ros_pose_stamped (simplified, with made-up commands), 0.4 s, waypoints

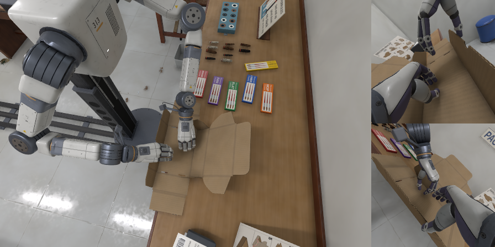R 335 -304 880, 21 9 -97, 89 40 22, 82, tips 15 0 125, 21 97 126, 4 97 126, -13 97 122, -27 95 107. L 423 -224 821, 5 -23 -97, -19 95 -24, 18, tips 15 -31 124, 21 -63 125, 4 -64 125, -12 -64 122, -28 -66 109. Base. Camera 518 -500 1676, -11 41 -90, 98 20 -3
right_pose: {position: {x: 0.3348, y: -0.3038, z: 0.8796}, orientation: {x: 0.539, y: 0.835, z: 0.094, w: 0.063}}
right_gripper: {position: 0.0816}
right_thumb: {thumb_x: 0.0154, thumb_y: 0.0000, thumb_z: 0.1249}
right_index: {index_x: 0.0213, index_y: 0.0966, index_z: 0.1256}
right_middle: {middle_x: 0.0040, middle_y: 0.0966, middle_z: 0.1255}
right_ring: {ring_x: -0.0126, ring_y: 0.0969, ring_z: 0.1219}
right_little: {little_x: -0.0275, little_y: 0.0946, little_z: 0.1071}
left_pose: {position: {x: 0.4228, y: -0.2240, z: 0.8214}, orientation: {x: -0.097, y: 0.988, z: -0.120, w: 0.012}}
left_gripper: {position: 0.0178}
left_thumb: {thumb_x: 0.0153, thumb_y: -0.0306, thumb_z: 0.1238}
left_index: {index_x: 0.0214, index_y: -0.0632, index_z: 0.1253}
left_middle: {middle_x: 0.0040, middle_y: -0.0636, middle_z: 0.1253}
left_ring: {ring_x: -0.0122, ring_y: -0.0638, ring_z: 0.1220}
left_little: {little_x: -0.0278, little_y: -0.0659, little_z: 0.1094}
base: {forward: 0.0000, left: 0.0000, turn_left: 0.000}

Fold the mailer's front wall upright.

right_pose: {position: {x: 0.3359, y: -0.3126, z: 0.8548}, orientation: {x: 0.473, y: 0.881, z: -0.023, w: -0.012}}
right_gripper: {position: 0.0874}
right_thumb: {thumb_x: 0.0149, thumb_y: -0.0045, thumb_z: 0.1246}
right_index: {index_x: 0.0213, index_y: 0.0979, index_z: 0.1256}
right_middle: {middle_x: 0.0040, middle_y: 0.0980, middle_z: 0.1255}
right_ring: {ring_x: -0.0126, ring_y: 0.0993, ring_z: 0.1219}
right_little: {little_x: -0.0283, little_y: 0.0994, little_z: 0.1052}
left_pose: {position: {x: 0.4234, y: -0.2236, z: 0.8115}, orientation: {x: -0.099, y: 0.988, z: -0.121, w: 0.013}}
left_gripper: {position: 0.0278}
left_thumb: {thumb_x: 0.0153, thumb_y: -0.0206, thumb_z: 0.1268}
left_index: {index_x: 0.0214, index_y: -0.0633, index_z: 0.1253}
left_middle: {middle_x: 0.0040, middle_y: -0.0637, middle_z: 0.1253}
left_ring: {ring_x: -0.0122, ring_y: -0.0639, ring_z: 0.1219}
left_little: {little_x: -0.0277, little_y: -0.0655, little_z: 0.1094}
base: {forward: -0.0002, left: 0.0000, turn_left: 0.000}
